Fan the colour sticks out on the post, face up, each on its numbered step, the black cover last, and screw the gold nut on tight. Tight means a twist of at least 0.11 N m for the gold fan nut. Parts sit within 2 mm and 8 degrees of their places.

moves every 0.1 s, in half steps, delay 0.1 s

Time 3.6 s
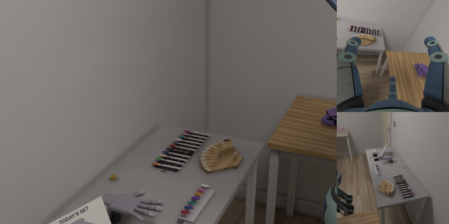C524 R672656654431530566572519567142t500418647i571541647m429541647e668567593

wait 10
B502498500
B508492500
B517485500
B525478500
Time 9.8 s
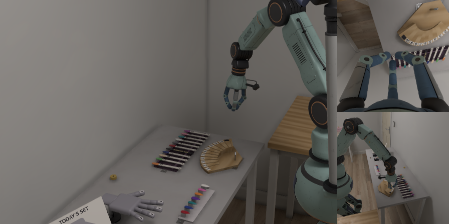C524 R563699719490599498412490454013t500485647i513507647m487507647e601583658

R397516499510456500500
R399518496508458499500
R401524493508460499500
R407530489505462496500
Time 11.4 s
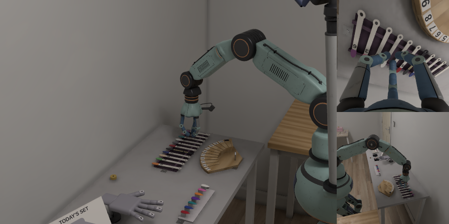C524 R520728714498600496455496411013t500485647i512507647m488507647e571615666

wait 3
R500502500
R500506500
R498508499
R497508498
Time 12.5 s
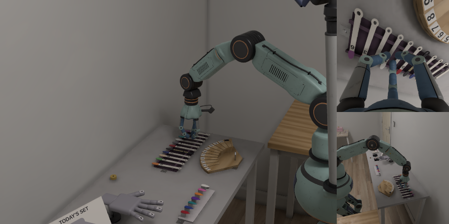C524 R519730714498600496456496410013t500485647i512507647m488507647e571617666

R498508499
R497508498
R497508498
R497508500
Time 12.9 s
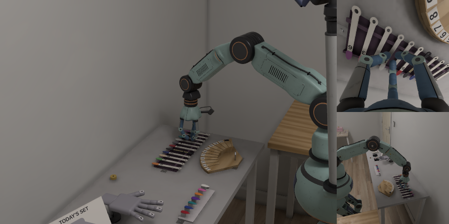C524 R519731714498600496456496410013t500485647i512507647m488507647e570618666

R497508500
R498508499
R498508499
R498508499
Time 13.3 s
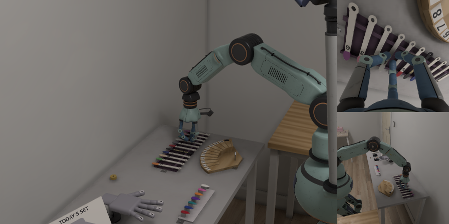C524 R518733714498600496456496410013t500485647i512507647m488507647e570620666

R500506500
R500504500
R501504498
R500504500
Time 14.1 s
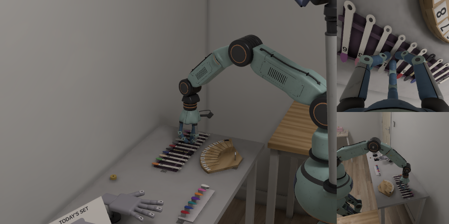C524 R518736714498600496456496410013t500486647i512507647m488507647e569621667

hold
hold
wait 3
Rt500505500i496498500m504498500
hold
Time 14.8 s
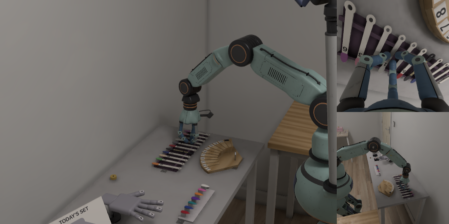C524 R518735714498600496456496410013t500486647i512507647m488507647e569621667

Rt500505500i495497500m505497500
Rt500506500i495497500m500499500
Rt500506499i495496499
Rt500502499i497497498m503497498
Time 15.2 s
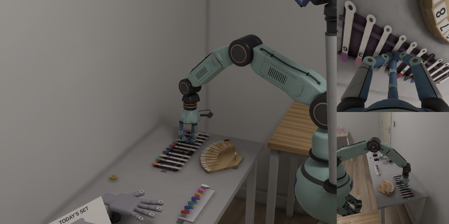C524 R518735714498600496456496410004t500491647i508506648m491506647e569621667

R501504498t500504497i493495495m508495496
Rt500506495i491493493m511493494
Rt500507496
R500502500i493494495
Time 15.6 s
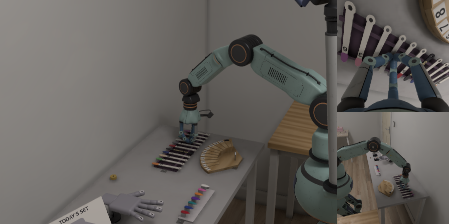C524 R518735713498600496456496410001t500491647i506505646m493505646e569621667

hold
hold
R500488500
R501472498500498500500
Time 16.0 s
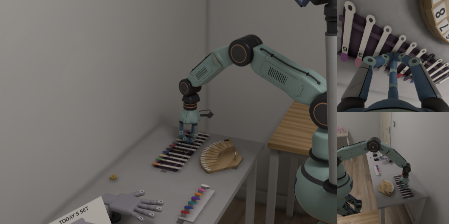C524 R518735713498600496456496410001t500491647i506505646m494505646e569621667

R508448489500488500500
R518434476500476500500
R532452456500466500500
R541480441500458500500
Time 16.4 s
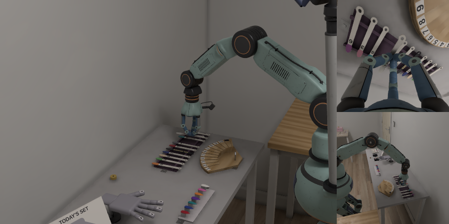C524 R521724710498600497468496405001t500491647i506505646m494505646e572612663

R544494436498454499500
R545498439498454499500
R544500440500454500500
R542500442500454500500
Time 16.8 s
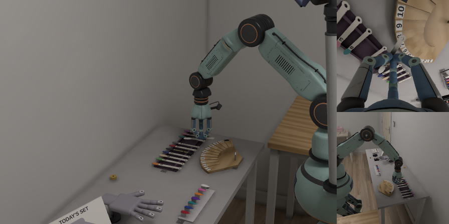C524 R530723697500600496498496400001t500491647i506505646m494505646e576600657

R542500439498454499500
R543500437498454499500
R546498437498458499500
R545500439500464500500
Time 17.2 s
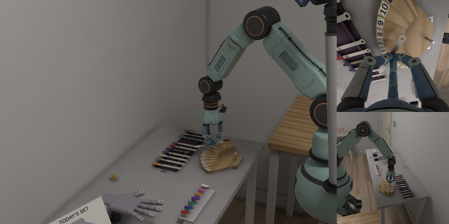C524 R540723682501600497536496407001t500491647i506505646m494505646e579592650

R539502447500478500500
R532504456498490499500
R521506471
R512508484
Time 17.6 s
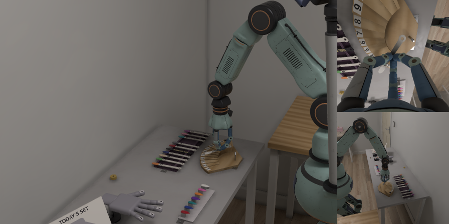C524 R548723671502600497549496413001t500491647i506505646m494505646e582586645

R505506494
hold
hold
R500500500
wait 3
R504500495
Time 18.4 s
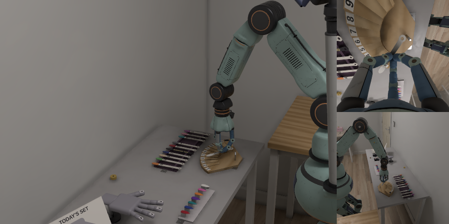C524 R549724670502600496549496413001t500491647i506505646m494505646e582586645

R510500490502500501500
R513502485503500502500
R517502483503498502500
R513502485503498502500
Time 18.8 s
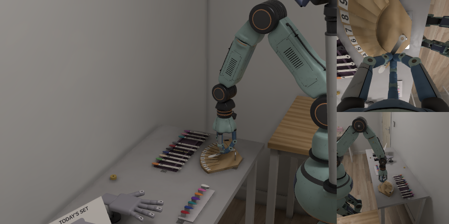C524 R551724667501600498549498413001t500491647i506505646m494505646e583585644

R509504491
hold
hold
hold
hold
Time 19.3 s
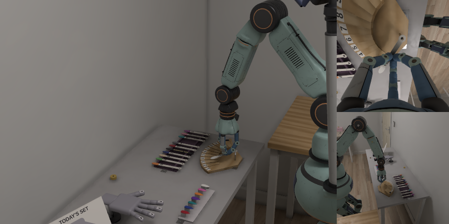C524 R553725666500600499550499413001t500491647i506505646m494505646e583584643

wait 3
R500500497
hold
R498504499
R500508500
R500510500
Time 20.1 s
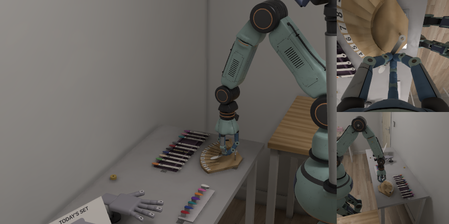C524 R553725666500600499550499413001t500491647i506505646m494505646e583584643

R500508500
R500504500
hold
hold
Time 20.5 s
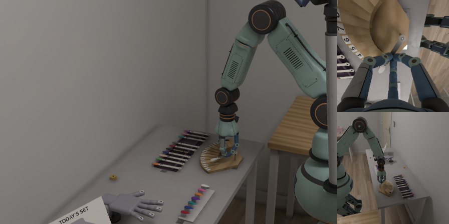C524 R553727666500600499550499413001t500491647i506505646m494505646e582585643

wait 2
R500504500
R500510500
R500512500
R500514500
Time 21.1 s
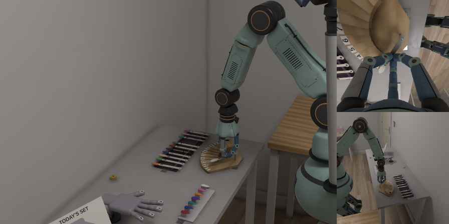C524 R553728666500600499550499413001t500491647i506505646m494505646e582586644

R500514500
R500514500
R500514500
R500516500
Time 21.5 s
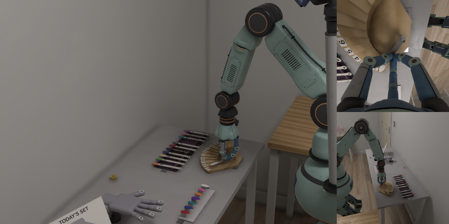C524 R553731666500600499550499413001t500490647i506505646m494505646e580588645

R500516500
R500514500
R500510500
R500506500
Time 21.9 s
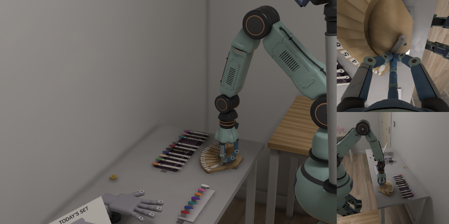C524 R553734666500600499550499413001t500490647i506505646m494505646e578590646

Rt500505497i497496497m504496497
R500502500t500499499i502500499m498500499
Rt500496499i506502500m494502500
Rt500495500i506502501
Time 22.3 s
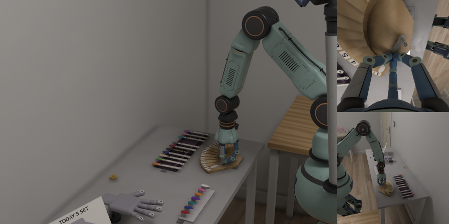C524 R553735666500600499550499413003t500490646i507505646m493505645e578591647

Rm496502501
Rm498501501
Ri501501500
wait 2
R500486500
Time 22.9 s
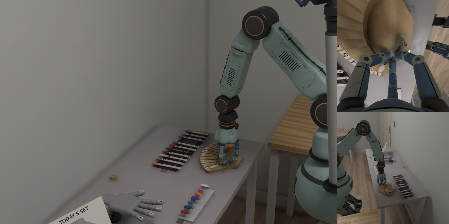C524 R553735666500600499550499413013t500485647i512507646m488507647e577591647

R494470501500502500500
R472460504500512500500
R447460511500522500500
R431474517498532499500
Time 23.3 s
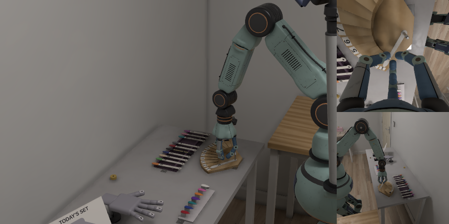C524 R549728666500600499544499410013t500485647i513507646m488507647e580588644

R424492519498538499500
R427500519500542500500
R431500517500544500500
R435500515499542502500
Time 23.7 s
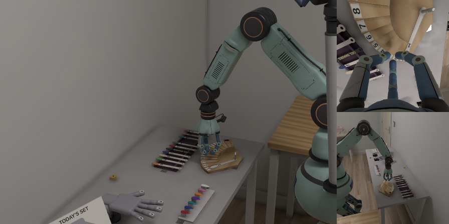C524 R535726670500600498521498402013t500485647i513507646m488507647e576591644

R435502515499542502500
R432502515497542500500
R432502515498542499500
R431502517500542500500
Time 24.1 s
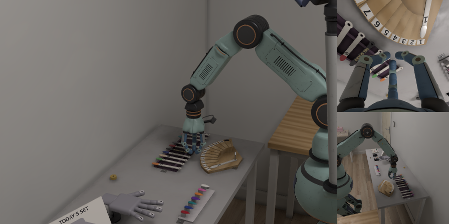C524 R520726673500600497489497401013t500485647i513507646m488507647e570598645

R431508517499538502500
R438518514499532502500
R449526512500524500500
R465524507502512501500
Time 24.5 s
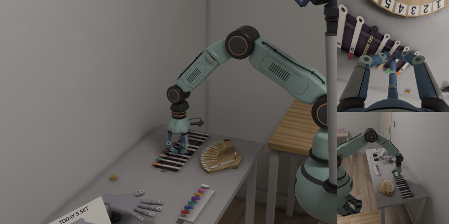C524 R506728676499600496461496408013t500485647i513507646m488507647e563608647

R479518505
R492510501
hold
R500500500
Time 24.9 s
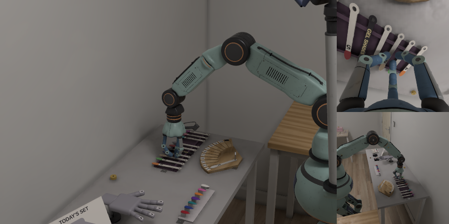C524 R500733678498600497456496410013t500485647i513507646m488507647e560614648

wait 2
R500502500
R500504500
R498506499
R500508497500498500500
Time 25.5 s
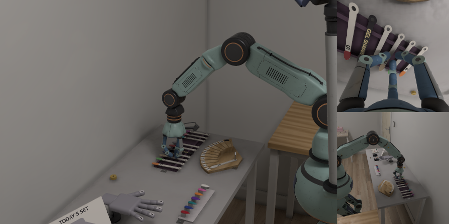C524 R500733678498600497456496410013t500485647i513507646m488507647e560614648

R500508497
R500506500
R500506500
R500506500
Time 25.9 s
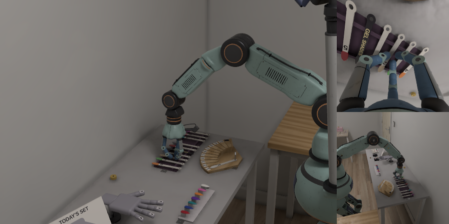C524 R500734677498600497457496410013t500485647i513507646m488507647e559615648

R500504500
R500504500
R500504500t500501500
R500500500
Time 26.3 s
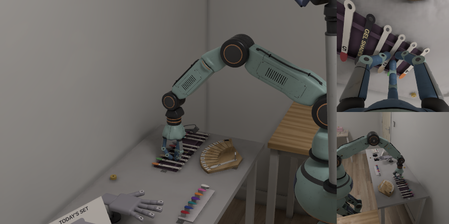C524 R500736677498600497457496410013t500485646i513507646m488507647e559615648

hold
hold
Rt500499500
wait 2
Rt500501500i498499500m502499500
Rt500504500i496498500m504498500
Rm504497500
Rt500504500i496497500m505497500
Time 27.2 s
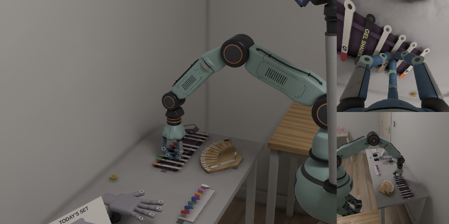C524 R500735677498600497457496410011t500486646i512507646m488507647e559615648

Rt500505500i496497500m500499500
Rt500505500i495497500
Rt500500499i498498499m502498499
Rt500503498i495496496m507495497
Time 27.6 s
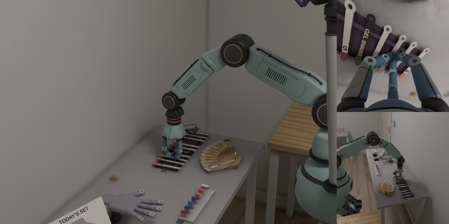C524 R500735677498600497457496410003t500491647i508506648m491506647e559615648

Rt500506496i492494493m511493494
hold
Ri493494495
hold
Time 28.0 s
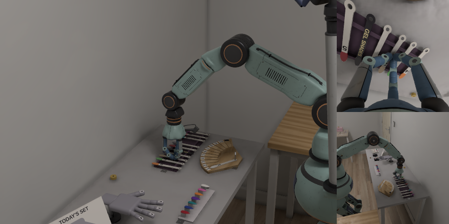C524 R500735677498600497457496410001t500490646i506505646m494505647e559615648

hold
R500488500
R503470500500498500500
R517446497500490500500
R535434493500480500500
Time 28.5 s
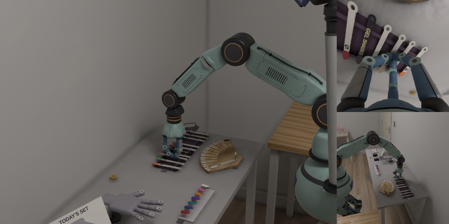C524 R500732677498600497457496410001t500490647i506505646m494505646e560613648

R563452489500466500500
R588480485501456498500
R595496482501454498500
R590500482502454501500
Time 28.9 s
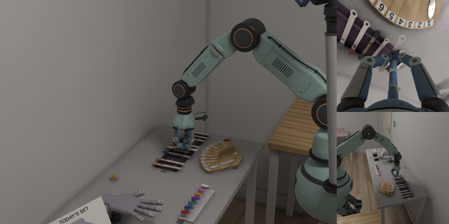C524 R511723675499600497476497403001t500490647i506505646m494505646e568599645

R589500483503452500500
R593498484501454498500
R589500483501460498500
R583500484501466498500
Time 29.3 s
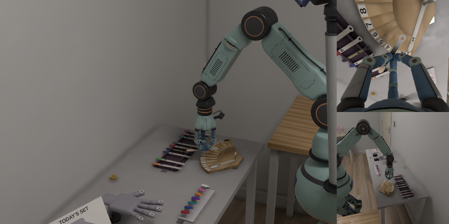C524 R531722672499600499511499401001t500490647i506505646m494505646e577589643

R572502486501478498500
R557506490500490500500
R536512494
R517514497
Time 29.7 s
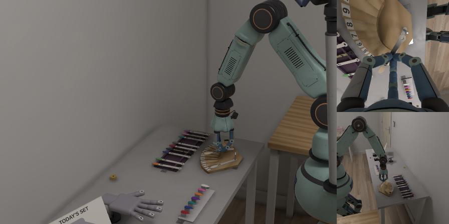C524 R548723668499600500532500405001t500490647i506505646m494505646e584584643

R504508501500500497500
hold
hold
hold
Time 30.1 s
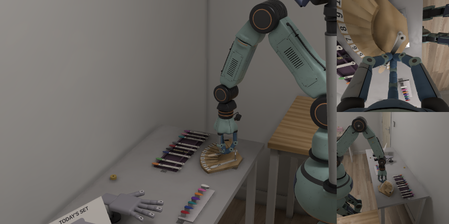C524 R552725668500600499533499405001t500490647i506505646m494505646e583585643

hold
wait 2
R500500497500502500500
R500502497500504500500
R498504499
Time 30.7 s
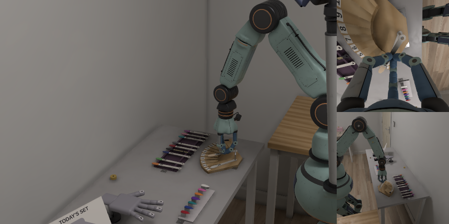C524 R552725668500600499532499405001t500490647i506505646m494505646e583585643

R500508500
R500510500
R500510500
hold
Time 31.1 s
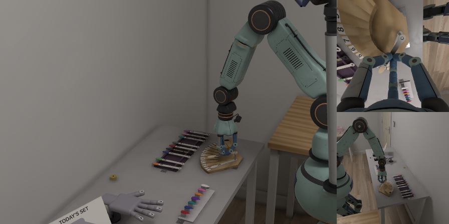C524 R552726668500600499531499405001t500490647i506505646m494505646e582586644

R500502500
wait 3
R500504500
R500508500
R500510500
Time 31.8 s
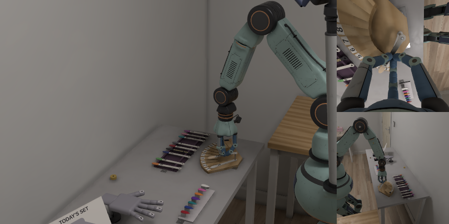C524 R552727668500600499531499405001t500490647i506505646m494505646e582586644

R500512500
R500514500
R500514500
R500512500
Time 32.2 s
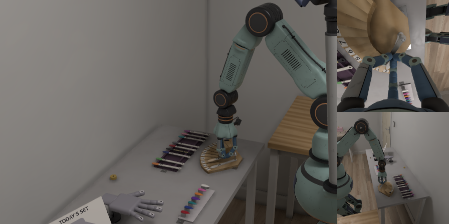C524 R551730668500600499531499405001t500490647i506505646m494505646e580588645

R500512500
R500514500
R500514500
R500510500
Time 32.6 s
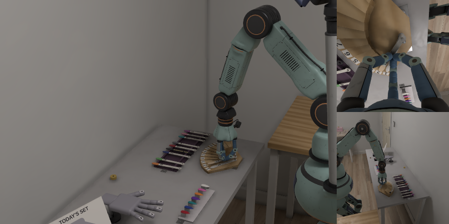C524 R551733668500600499531499405001t500490647i506505646m494505646e578590647

R500506500i493495496
Rt500504498i496497497m504496497
Rt500499499i502500499m498500499
Rt500496500i506502501m494502501
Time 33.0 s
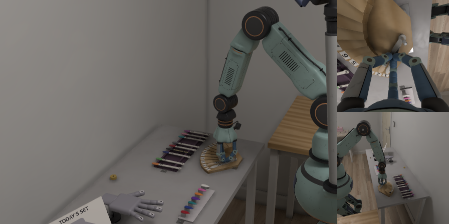C524 R551735668500600499531499405001t500490647i506505646m494505646e578591647

Rt500496500i505503501m494503501
hold
hold
hold
